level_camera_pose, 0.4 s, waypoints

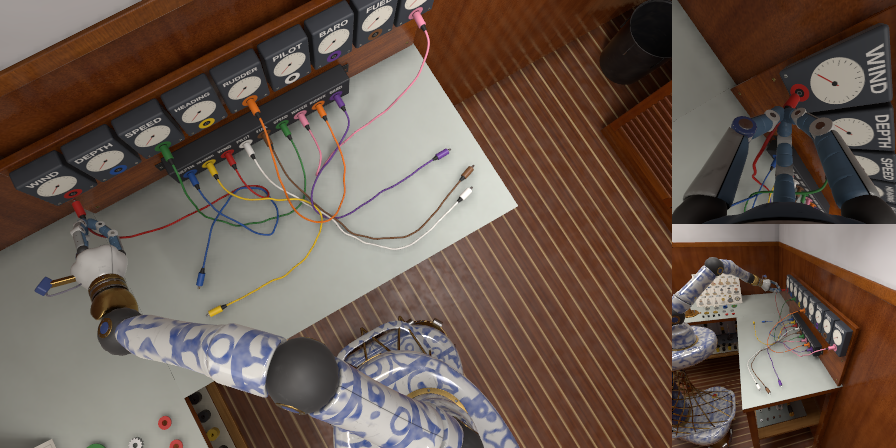R -468 936 162, -51 44 74, 58 -46 67, 0, tips 0 -7 149, 4 3 148, -7 5 149. Base. Camera 2018, 0 98 18, 100 0 0
R383734291449544574558454567000t500500500i500500500m500500500 B500500500

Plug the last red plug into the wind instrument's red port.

R383734291448542575558453567000t500510495i491493494m511493494
